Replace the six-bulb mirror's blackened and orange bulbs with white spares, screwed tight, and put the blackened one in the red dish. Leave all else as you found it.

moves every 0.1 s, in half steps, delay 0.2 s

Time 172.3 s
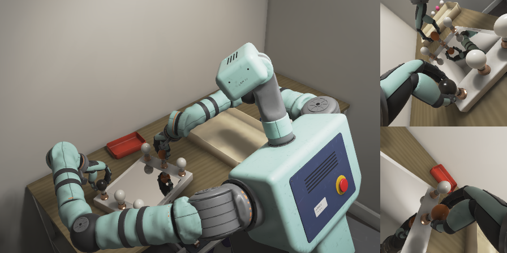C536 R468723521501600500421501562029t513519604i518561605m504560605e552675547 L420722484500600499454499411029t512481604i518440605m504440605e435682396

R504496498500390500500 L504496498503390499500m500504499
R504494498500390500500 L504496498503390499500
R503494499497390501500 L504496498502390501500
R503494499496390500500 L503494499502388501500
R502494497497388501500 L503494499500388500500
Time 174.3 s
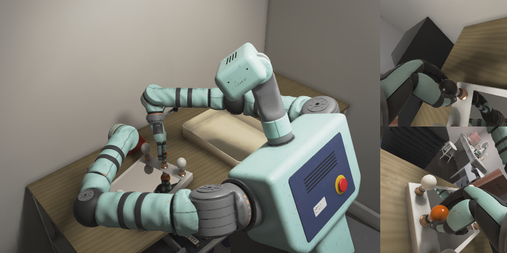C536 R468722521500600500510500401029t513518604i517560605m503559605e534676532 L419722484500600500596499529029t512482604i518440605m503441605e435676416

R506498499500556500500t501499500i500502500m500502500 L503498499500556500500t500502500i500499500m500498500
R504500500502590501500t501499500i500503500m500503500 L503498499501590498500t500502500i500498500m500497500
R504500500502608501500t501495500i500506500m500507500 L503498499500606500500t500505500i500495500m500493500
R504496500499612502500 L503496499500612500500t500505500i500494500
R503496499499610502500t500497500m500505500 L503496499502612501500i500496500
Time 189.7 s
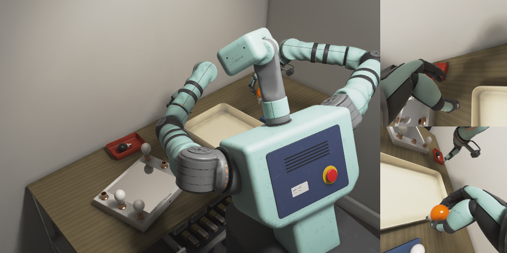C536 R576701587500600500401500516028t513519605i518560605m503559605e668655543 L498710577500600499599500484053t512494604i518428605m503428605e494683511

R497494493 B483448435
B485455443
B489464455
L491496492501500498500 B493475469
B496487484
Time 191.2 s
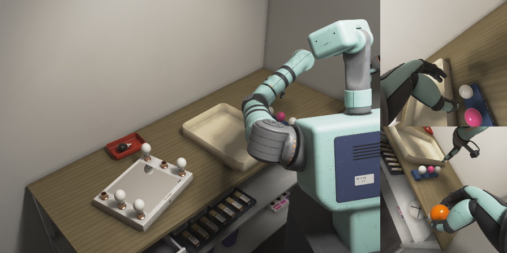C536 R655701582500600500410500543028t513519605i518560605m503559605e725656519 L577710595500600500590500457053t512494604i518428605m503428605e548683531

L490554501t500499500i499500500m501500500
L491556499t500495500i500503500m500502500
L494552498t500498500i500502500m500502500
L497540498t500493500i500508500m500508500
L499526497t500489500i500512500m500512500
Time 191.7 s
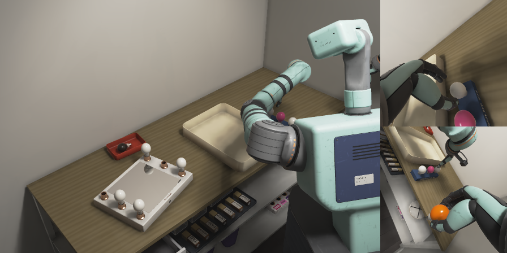C536 R655701582500600501410500543028t513519605i518560605m503559605e725656519 L575725596500600499591500458045t513488604i518431605m504430605e547689529

L498512496t500489500i500512500m500512500
Lt500497501i500509500m500512500
Lt500498499i500503499m500498499
Lt501491498i500504498m500498499
Lt501485497i500505498
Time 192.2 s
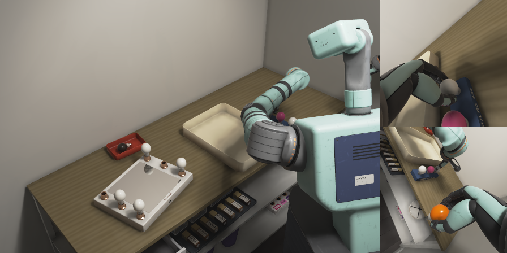C536 R655701582500600501410500543028t513519605i518560605m503559605e725656519 L575730596500600500591500457030t512484605i518440606m503441606e547690528

Lt501487497m500502499
Lt501490498m500503499
Lt501498500i500503500m500501500
Lt500502500i499500500m500499500
Lt500502500i500499500m500498500
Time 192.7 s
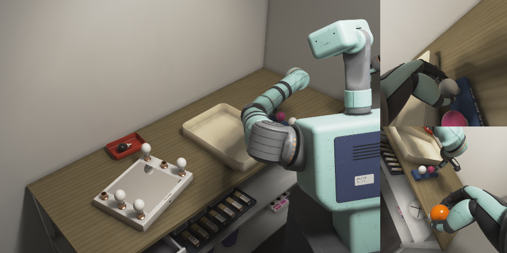C536 R655701582500600500410500543028t513519605i518560605m503559605e725656519 L575731596500600500590500457030t512482604i518439605m503439605e547690528

Lt500503500i500498500m500498500
Lt500503500i500497500m500497500
Lt500504500i500496500m500496500
Lm500496500
hold
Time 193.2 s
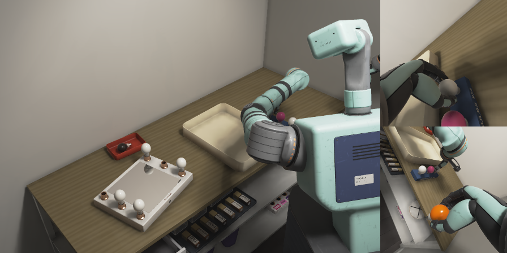C536 R655701582500600500410500543028t513519605i518560605m503559605e725656519 L575731596500600500591500458036t512485604i518437605m503437605e547690528

hold
hold
L499498494
L499502494t501496500i499503500m500503500
Lt501491500i499509500m500508500
Lt500487500i500512500m500512500
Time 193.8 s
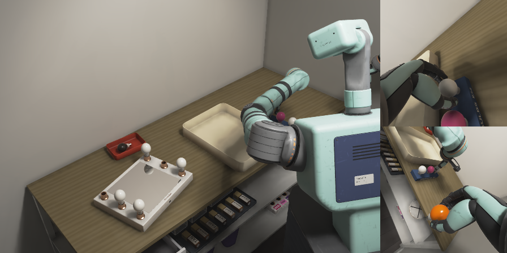C536 R655701582500600500410500543028t513519605i518560605m503559605e725656519 L575731596500600500591500458042t512488604i518434605m503433605e547690528

Lt500489500i500511500m500512500
Lt500498499i500502499m500499499
Lt501493498i499504498m500498499
Lt501489497i499505498m500499498
Lm500501499
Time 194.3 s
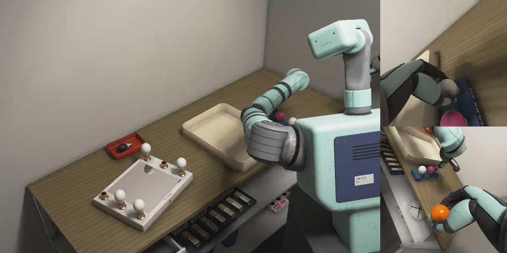C536 R655701582500600501410500543028t513519605i518560605m503559605e725656519 L575731596500600500591500458031t512484605i518440606m503440606e547691528

Lt501489498i500509498m500504499
hold
hold
R477498502500498500500 L499474497t501489498
R453500506500494500500 L498450496t501488497
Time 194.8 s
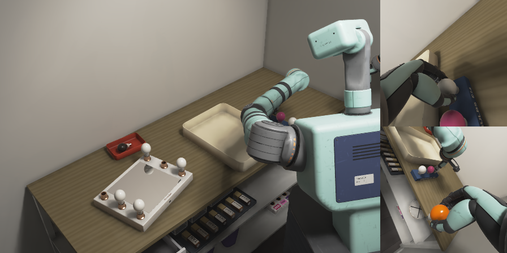C536 R655701582500600500410500543028t513519605i518560605m503559605e725656519 L575732596500600500591500458029t513482604i518440605m503440605e547691528

R430504509500492500500 L493428493500498500500
R416504512500490500500 L488414490i499509498e492472509
R424502511500492500500 L483426486502500501500e474464511
R441500507503494499500t500512497 L479448481e440418519
R452502505503494499500 L470462476500498500500e431400518
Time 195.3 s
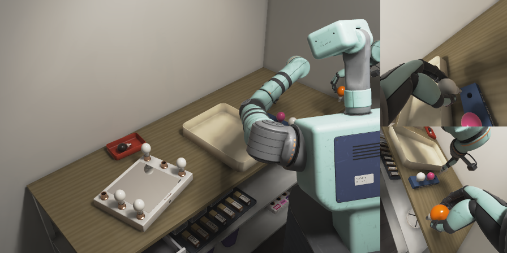C536 R637702586500600500407500537028t513519605i518560605m503559605e715663531 L573715595500600500591500458029t513482604i517440605m503440605e544685530

R453500506502494501500 L463464476e442414505
R438502508502494501500 L451470469498498499500e437422495
R416504512500492500500 L427476455498498499500e418422483
R399504516500488500500 L409482446e408434469
R393504514500488500500 L405486444498498499500e412452460
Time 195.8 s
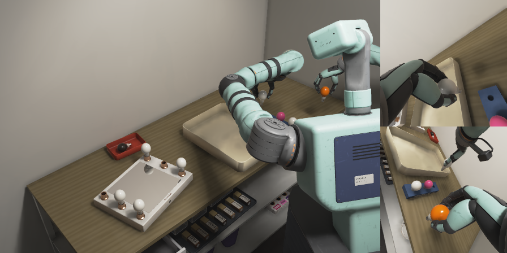C536 R620704588500600500405500530028t513519604i518560605m503559605e702667541 L561707587500600501591501459029t513482604i517440605m503440605e523660530

R395506515502488501500 L408486443498496499500e418464454
R397506517502488501500 L408486443e421468449
R397508517502490501500 L407488445497498501500
R398510515502490501500 L409488446
R408520514502488501500 L409488446498498499500
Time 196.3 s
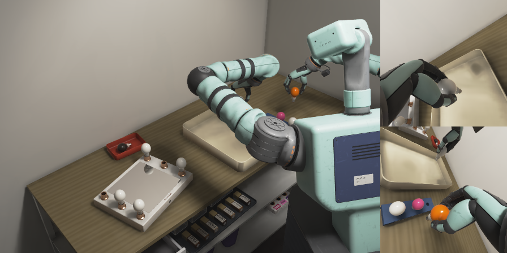C536 R592707593500600499402500519028t513519604i518560605m503559605e676671552 L536704573500600501592500461029t513482604i517440605m503440605e500648516

R424536511502488501500 L410488444
R451540506502490501500 L415486447499498502500
R480538501502494501500 L422488452
R497526501502496501500 L438490460499498502500
R503510499 L456490472
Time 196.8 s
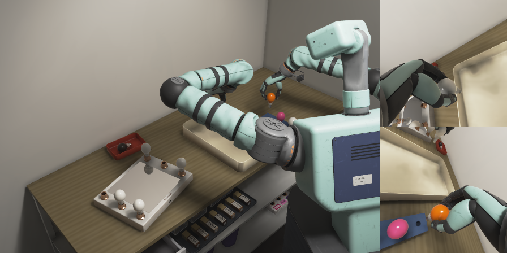C536 R574715596500600499401500510028t513519604i518560605m503559605e657674552 L514702560501600501593500462029t513482604i517440605m503440605e485647499

Rt502512498 L476492485500498500500
L493496493
hold
L503496499499500502500
hold
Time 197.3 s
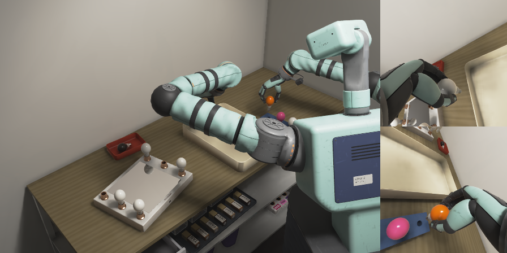C536 R574718596500600500400500509028t513519605i518560605m503559605e655677552 L505701554501600500593500463029t513482604i517440605m503440605e479646488

hold
hold
hold
R507496497 L504496500
hold
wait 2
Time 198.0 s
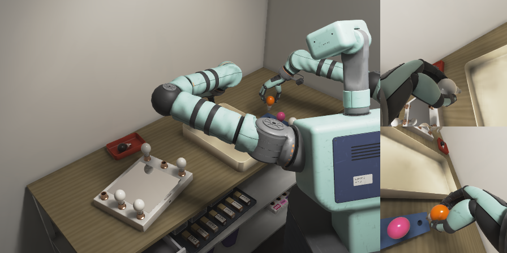C536 R574718596500600500400500509028t513519605i518560605m503559605e656677552 L505701555500600500593500463029t513482604i517440605m503440605e479646489

R503512499
R504528500
R504534500
R504532500 Lt500488498
R504524498
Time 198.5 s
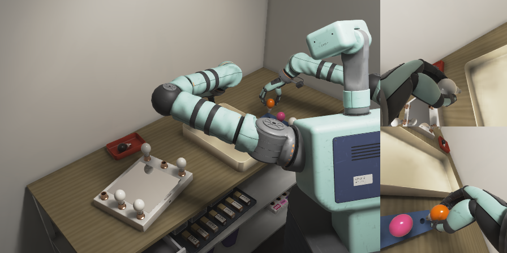C536 R575723597500600500400500509028t513519605i518560605m503559605e655679551 L505701555500600500593500463029t513482604i517440605m503440605e479646489

R502516497
R502514497
R501514498
R501512498
R502512497
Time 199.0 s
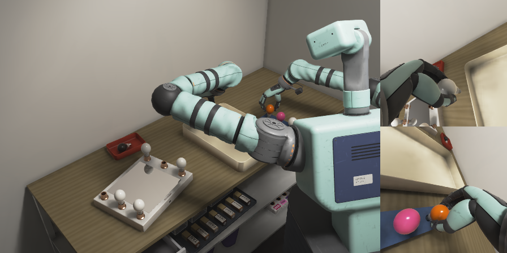C536 R575729597500600500400500509028t513519605i518560605m503559605e655683550 L505701555500600500593500463029t512482604i517440605m503440605e479646489

hold
hold
hold
Rt501509498i499493499m501499500
Rt500503500i500498500m500499500
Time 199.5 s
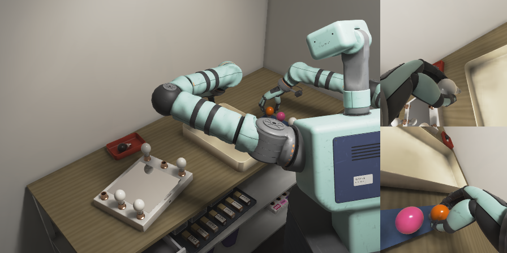C536 R575732597500600500400500509028t513519605i518560605m503559605e654684550 L505701555500600500593500463029t512482604i517440605m503440605e479646489

Rt500499500i500501500m500501500
Rt500499500i500501500m500501500
Rt500498500i500502500m500502500
Rt500498500i500502500m500503500
Rt500495500i500505500m500506500
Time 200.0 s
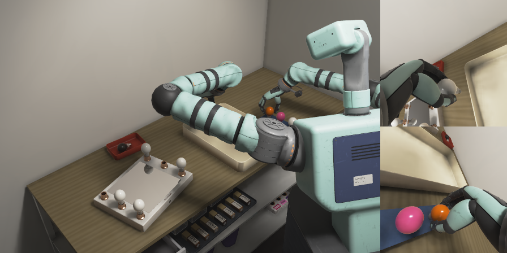C536 R575732597500600500400500509031t513517605i517562605m503560605e654684550 L505701555500600500593500463029t512482604i517440605m503440605e479646489

Ri500504500
Rm500504500
hold
R504494498t500499500i500501500m500502500
R504478498t500494500i500506500m500506500e496484502
R504456493
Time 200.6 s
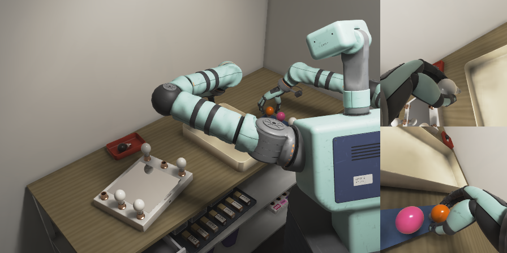C536 R575732597500600500400500509042t513512605i518566605m503567605e654684550 L505701555500600500593500463029t512482604i517440605m503440605e479646489

R515440481
R532438466
R551452447
R562474430
R562492430
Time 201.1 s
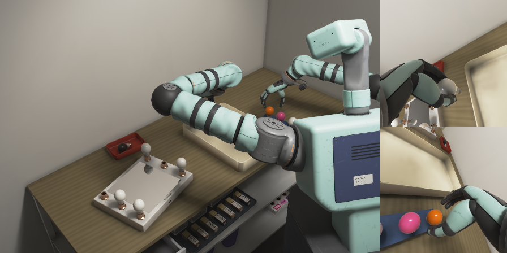C536 R578721593500600500400500509053t513507605i518572606m503572605e662678551 L505701555500600500593500463029t512482604i517440605m503440605e479646489

R555498438498498499500
R543500452
R531500467
R515498484
hold
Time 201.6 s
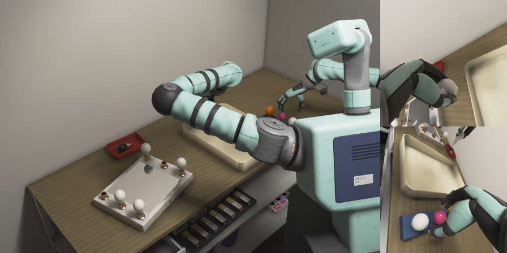C536 R593718577500600501400500508053t513506605i518572606m503572605e683677548 L505701555500600500593500463029t512482604i517440605m503440605e479646489

hold
Lt502487497m501503500
hold
hold
hold
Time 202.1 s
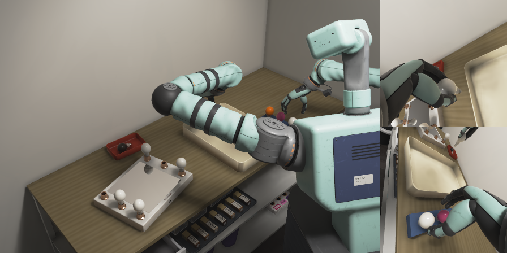C536 R594719575500600500400500508053t513506605i518572605m503572605e685677548 L505701555500600500593500463029t512482604i517440605m503440605e479646489

R499498497
hold
hold
hold
R503512499t500504500i500496500m500496500
R503528499t500503500i500498500m500498500
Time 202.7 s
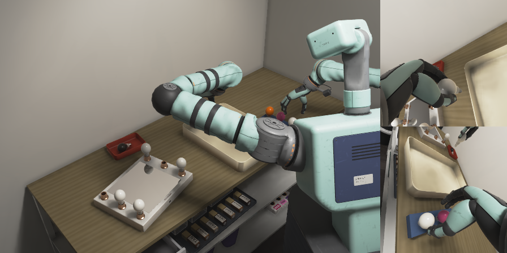C536 R594719575500600500400500508053t513506605i518572606m503572605e685677548 L505701555500600500593500463029t513482604i517440605m504440605e479646489

R503540499t500501500m500498500
R501546498t500504500i500496500m500496500
R501538498t500510500i500490500m500490500
R502526497t500511500i500488500m500488500
R501512498t500511500i500488500m500487500
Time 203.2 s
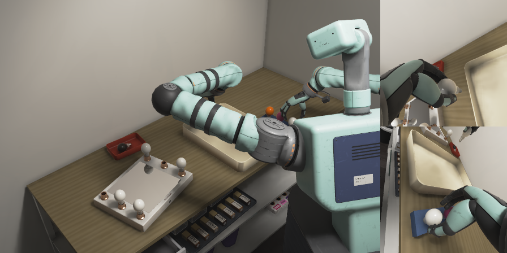C536 R594727576500600500400500508047t513509605i518569606m503569605e685682547 L505701555500600500593500463029t513482604i517440605m504440605e479646489

R501502498t500511500i500497500m500494500
Rt500503499i500498499m500500499
Rt500508497i500495498m500499498
Rt501512496i500491498m500496498
Rt501513497
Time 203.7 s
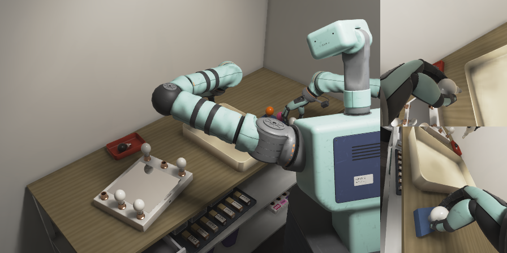C536 R594731575500600500400500508030t513517605i518560606m503560606e685685546 L505701555500600500593500463029t513482604i517440605m504440605e479646489

R501494498500498500500m501495499 L506496499
R501484498500492500500 L516496505500504500500
R501472498500486500500 L528496516500508500500
R501458498500478500500 L541494524500514500500
R501446498500470500500 L551496531500518500500
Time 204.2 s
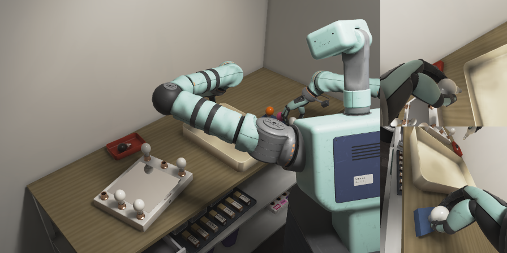C536 R594730576500600500400500505029t513518604i518559606m504559605e684684546 L507701556500600500593500462029t513482604i517440605m504440605e480646490

R501436498499466502500 L553496532503520499500
R501430498499466502500 L548496529503520499500
R496426500500468500500 L539496520500516500500
R487428501500468500500 L527496513500510500500
R475436505500466500500 L513496506500506500500
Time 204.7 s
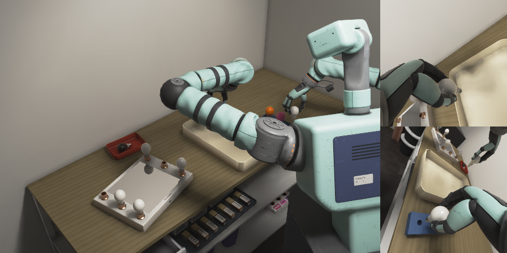C536 R594714576500600500403500475029t513518604i518559606m504559605e679675550 L520701565500600500584500446029t513482604i517440605m504440605e486648501

R464448508500466500500 L504498500
R460466510500468500500
R461484508500470500500
R470492507503474499500
R481496504503482499500
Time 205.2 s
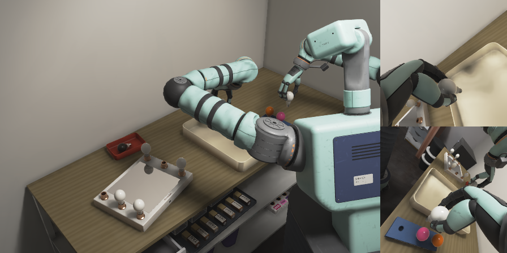C536 R587701578500600499414499449029t513518604i518559606m504559605e666669553 L523701566500600500582500443029t513482604i517440605m504440605e487648502

R490496501500492500500
hold
R504498498502500501500
R504498498
hold
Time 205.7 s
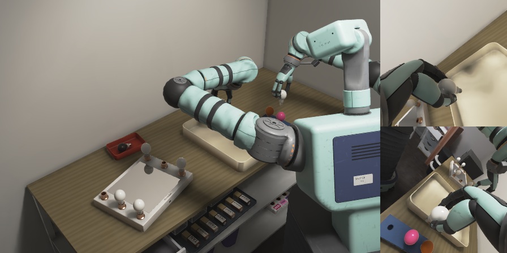C536 R582701579500600499422500437029t513518604i518559606m504559605e655667553 L523701566500600500582500443029t513482604i517440605m504440605e487648502

hold
B499507507
B497519519
L493498496501500498500 B494531533
L488498492 B491542545
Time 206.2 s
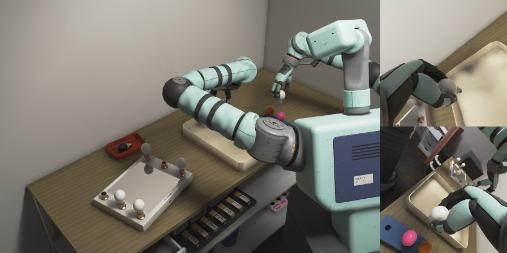C536 R576701578499600500424499435029t513518604i518559606m504559605e649668553 L517700563499600500584501445029t513482604i517440605m504440605e481648498

B489552554
B488558561
Rt502513498 B487560564
B487560564
B488557561
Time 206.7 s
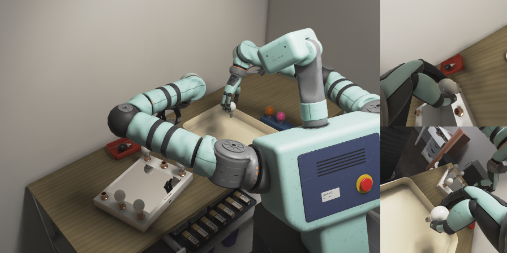C536 R524701558500600500437500422029t513518604i518559606m504559605e609668549 L469701533500600500592500462029t513482604i517440605m504440605e451648467

B489551555
B491542545
B494531534
B497519521
hold
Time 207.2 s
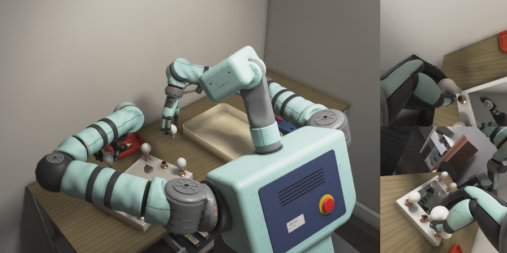C536 R474701526500600500454500411029t514518605i518559606m504559605e556668533 L425701490501600501598500481029t513482604i517440605m504440605e420648420

hold
hold
Li500509498m500504498
hold
hold
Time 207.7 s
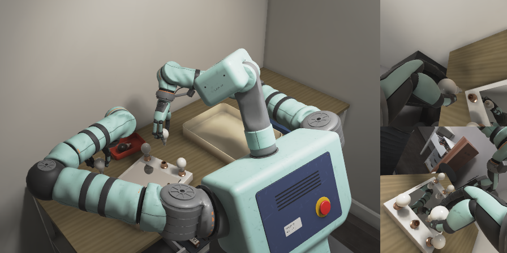C536 R470701523500600500456500410029t514518605i518559606m504559605e548668530 L422701485500600500599500484029t513482604i517440605m504440605e416648412

hold
hold
R502508497500494500500 L501508498500494500500
R500522496500486500500 L500522496500486500500
R498536496500480500500 L499536497500478500500
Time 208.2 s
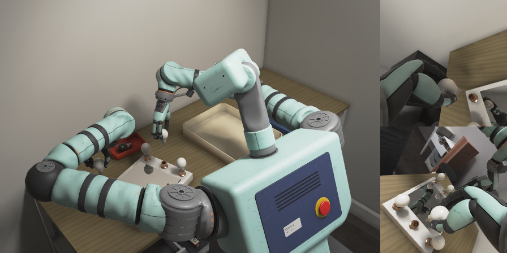C536 R469702522500600500458500409029t514518605i518559606m504559605e547668529 L421702485500600500599500485029t513482604i518440605m504440605e416649412

R496544495500474500500 L499546497499472502500
R497548493500472500500 L499550497499468502500
R499546494502472501500 L500548496502470501500
R502538497502478501500 L504538498502476501500e510498533
R504528498502484501500 L504528498500482500500e518466538
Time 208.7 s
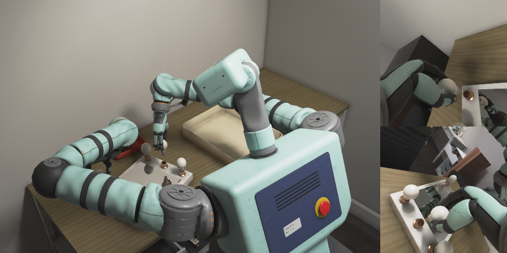C536 R468713521500600499477499403029t514518605i518559606m504559605e541672525 L420714484500600500600500508029t513482604i518440605m504440605e416652418

R504512498500492500500 L503510499500490500500e516464527
R504500498 L501498498
hold
hold
hold
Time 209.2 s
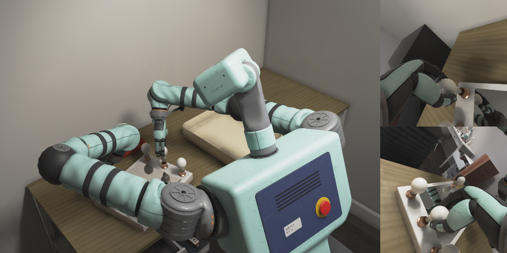C536 R468719521500600499487499401029t514518605i518559606m504559605e536674520 L420719484500600500598500519029t513482604i518440605m504440605e419647423

Rt500512497
hold
hold
L501496498
hold
hold
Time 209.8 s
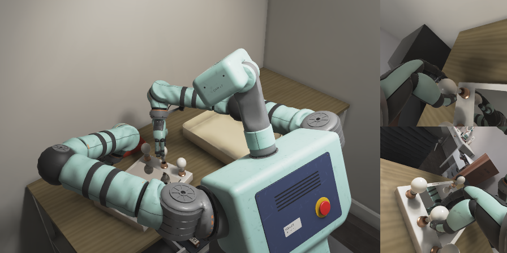C536 R468719521500600500487500401029t514518604i518559606m504559605e536674520 L420719484500600500598500519029t513482604i518440605m504440605e419647423

hold
R505498496 L503498499
R505500496502498501500 L503502499
R506504499 L503504499
R506508499500500500500 L503506499t502487497m500503499
R504510498 L503508499
R504508498 L503508499
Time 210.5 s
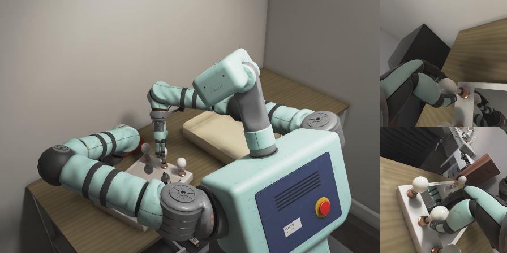C536 R468721521500600500488500401029t514518604i518559606m504559605e536675520 L420721484500600500598500519029t513482604i518440605m503440605e419648424

R504502498 L501504498
hold
hold
Lt499489498i500511498m500504500
R504498498500502500500 L504498498500502500500
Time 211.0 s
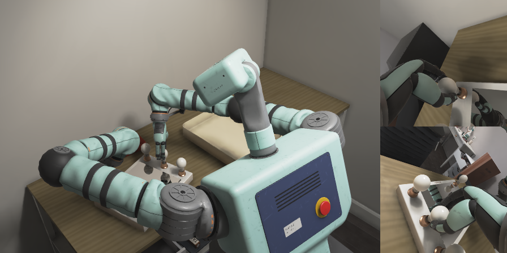C536 R468722521500600500488500401029t514518604i518559606m504559605e536676520 L420722484500600500598500519029t515481604i518439605m503440605e419649424

R506498499500512500500 L503496499500512500500
R504498500500528500500 L502498501500528500500
R504500500502562501500 L502498501500562500500
R506500502502594501500 L502498501500594500500
R506500502500610500500e594514549 L502498501502608501500e480514413
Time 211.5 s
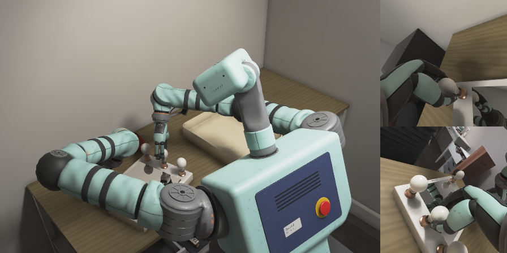C536 R468722521500600500472500404029t513518604i518559606m504559605e539677522 L420722484501600500600499503028t514481604i518440606m503440605e418649422

R505500503500612500500i499491498m500494498 L502498501502612501500
R505500503499610502500 L503498499500612500500
R506500502499608502500 L503498499500610500500
R506500502499600502500 L503498499502600501500
R504500500499588502500t501510498i499489497 L503498499503590499500
